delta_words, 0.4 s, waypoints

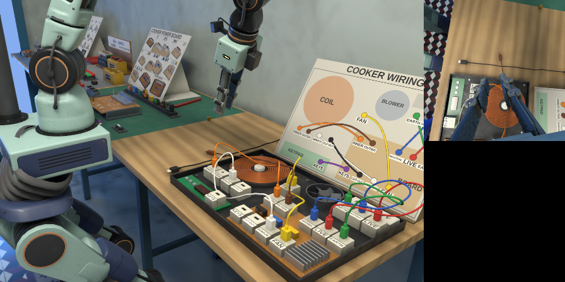R 31 269 906, -18 91 36, 58 -20 79, 25. Base. Camera 1257, 0 38 93, 100 0 0

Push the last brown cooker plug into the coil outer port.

R left 1 down 108 away 62 tipaway 2 cw 16 tipleft 19 B500500500
